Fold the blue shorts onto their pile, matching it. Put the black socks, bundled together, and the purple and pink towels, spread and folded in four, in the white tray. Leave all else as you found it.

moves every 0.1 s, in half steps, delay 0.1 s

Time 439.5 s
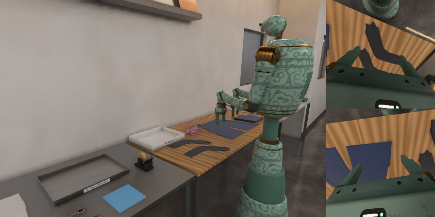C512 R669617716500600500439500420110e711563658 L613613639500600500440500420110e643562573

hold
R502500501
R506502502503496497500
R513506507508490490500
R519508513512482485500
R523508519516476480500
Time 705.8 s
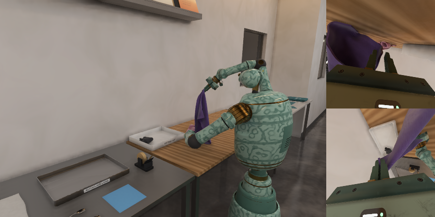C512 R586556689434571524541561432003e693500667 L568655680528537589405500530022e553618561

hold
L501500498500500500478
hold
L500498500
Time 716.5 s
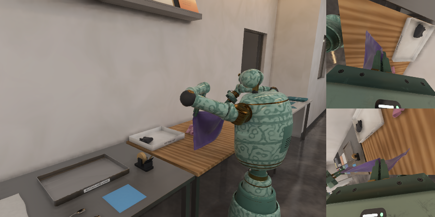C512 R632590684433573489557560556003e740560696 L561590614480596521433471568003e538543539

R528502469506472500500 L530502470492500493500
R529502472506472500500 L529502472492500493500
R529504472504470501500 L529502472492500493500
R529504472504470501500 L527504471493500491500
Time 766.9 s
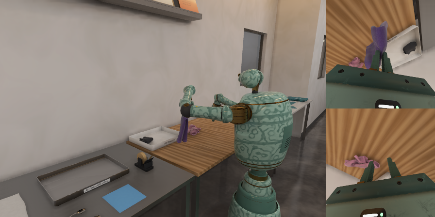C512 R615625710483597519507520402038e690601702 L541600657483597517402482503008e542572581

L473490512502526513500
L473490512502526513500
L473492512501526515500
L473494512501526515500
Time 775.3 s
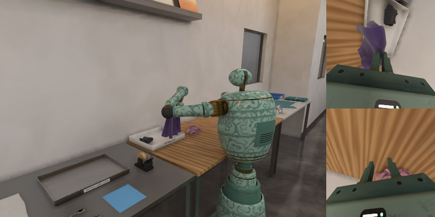C512 R642625743489597523476520405038e712601712 L520596669465587536439450561008e511576589

hold
hold
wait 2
L494498506
L486498516501500503500
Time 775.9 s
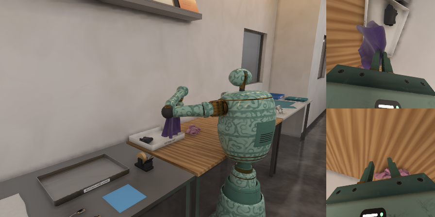C512 R642625743489597523476520405038e712601712 L519596670465587536439450561008e511576589

L476498526
L470496532503502503500
L469496534
L469496534503502503500
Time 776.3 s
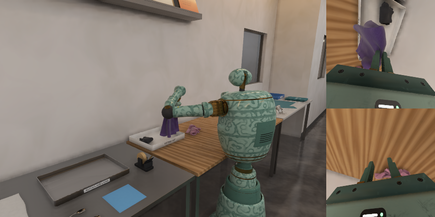C512 R642625743489597523476520405038e712601712 L513596676464586537440448561008e511578594

L469496534505502504500
L469496534505500504500
L469498534502500505500
L468498536502502505500
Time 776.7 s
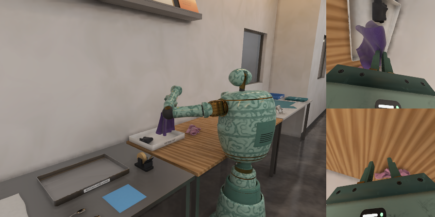C512 R642625743489597523476520405038e712601712 L506596684462584539441446560008e512580599

L468496536505502504500
L469496534505500504500
L469498534
L469496534503500503500
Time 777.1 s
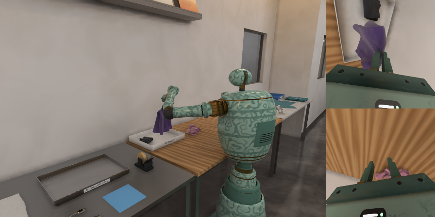C512 R642625743489597523476520405038e712601712 L498595692461583540442444559008e514581605

L467496533504502506500
L467498533504502506500
L467498533505500504500
L469498534505500504500
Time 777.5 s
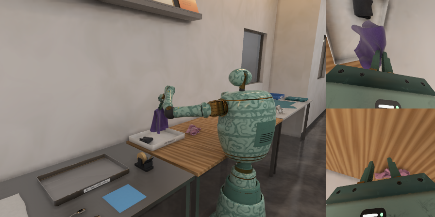C512 R642625743489597523476520405038e712601712 L491595700459581542444441558008e516582611

L469502534504500506500
L470502532506500506500
L469502534
L469504534505500504500
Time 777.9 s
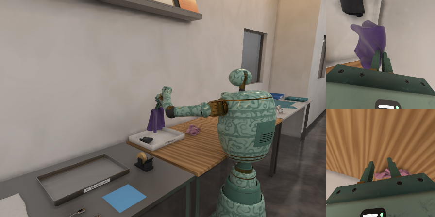C512 R642625743489597523476520405038e712601712 L484597707457579544445438557008e518582618

L467506533505500504500
L467508533506500506500
L470508532
L469508534505500504500
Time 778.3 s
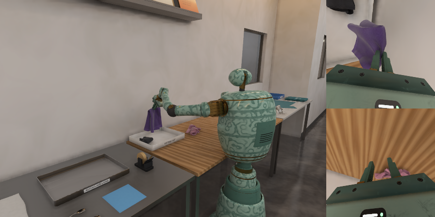C512 R642625743489597523476520405038e712601712 L476599715455576546447435555008e521581624

L469508534505500504500
L469510534506500506500
L467510533
L467512533505500504500
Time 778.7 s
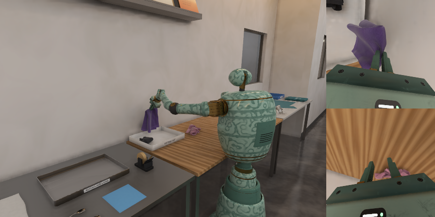C512 R642625743489597523476520405038e712601712 L469602722453574548449433553008e526578633

L475508527505500504500
L483502517
L491498507503500503500
hold
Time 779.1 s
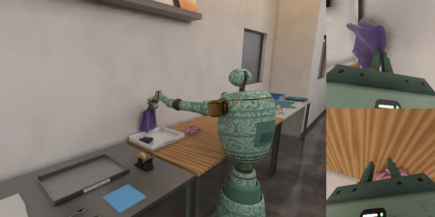C512 R642625743489597523476520405038e712601712 L465604726452572550450431552008e532573640

hold
hold
hold
hold
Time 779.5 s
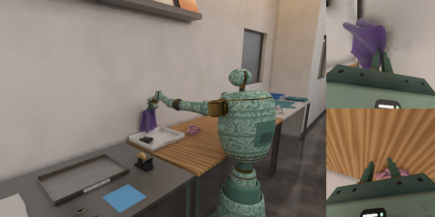C512 R642625743489597523476520405038e712601712 L465604726452572550450431552008e531574639

hold
hold
hold
hold
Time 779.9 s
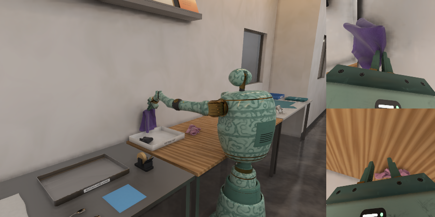C512 R642625743489597523476520405038e712601712 L465604726452572550450431552008e531574639

hold
hold
hold
L501508498
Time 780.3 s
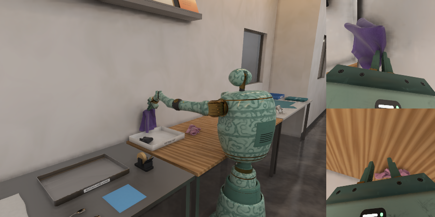C512 R642625743489597523476520405038e712601712 L465604726452572550450431552008e531574639

L503522499
L503534499
L503538499
L504540495
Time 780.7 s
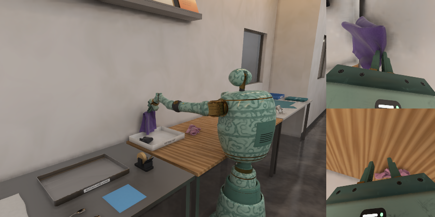C512 R642625743489597523476520405038e712601712 L465611726452572550450431552008e531578638

L505534493502500501500
L511530487
L520526479
L527524471
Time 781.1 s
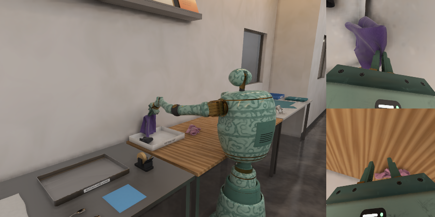C512 R642625743489597523476520405038e712601712 L468618724451572550450430551008e527586632

L530524468
L530524468
L530524468
L528524469
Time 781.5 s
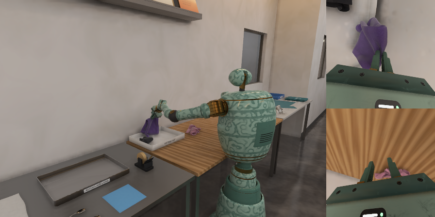C512 R642625743489597523476520405038e712601712 L475624717451571550450430551008e523594621

L527524471499500497500
L526524473
L526526473499500497500
L526526473
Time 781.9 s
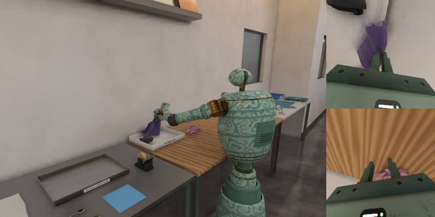C512 R642625743489597523476520405038e712601712 L480630711452573549449431552008e521598613

L524526474498500499500
L524524474e492506474
L526524475499500497500
L520520479
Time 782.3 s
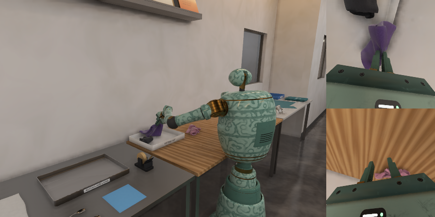C512 R642625743489597523476520405038e712601712 L486636705453574549448432552008e520600607

L514514486
L507506492
hold
hold
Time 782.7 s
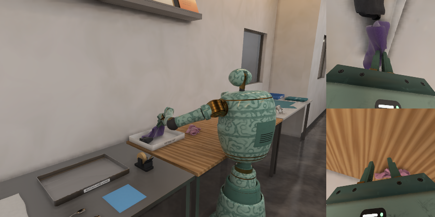C512 R642625743489597523476520405038e712601712 L488638703453574548448433553008e520601605

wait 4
L506502494498500499500
L511508487497500497500
L517516483497500497500
L521520478495500496500
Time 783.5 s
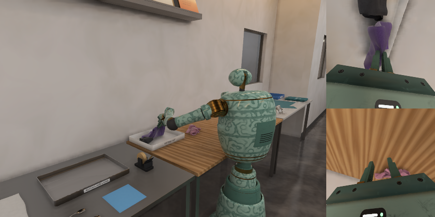C512 R642625743489597523476520405038e712601712 L490640701454576547447435554008e519602603

L521522476495500496500
L521524476495500496500
L523524476494500494500
L523524478494500494500
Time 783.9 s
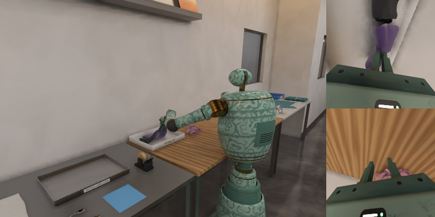C512 R642625743489597523476520405038e712601712 L495645696457579544445439556008e519603599

L521524478495500496500
L520524479495500496500
L519526477494500494500
L520526479492502493500
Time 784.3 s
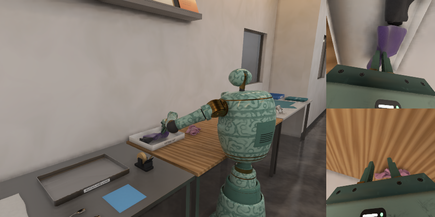C512 R642625743489597523476520405038e712601712 L499651691460582541443443559008e519605596

L520526479492500493500
L520528479492500493500
L520528479493500491500
L519528481493500491500
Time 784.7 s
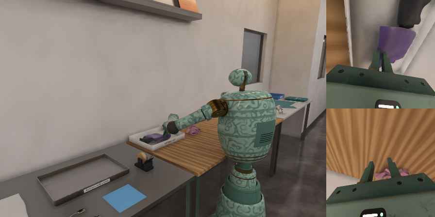C512 R642625743489597523476520405038e712601712 L503657687465586536440450562008e520606595

L514522484494500494500
L510516489495500496500
hold
hold
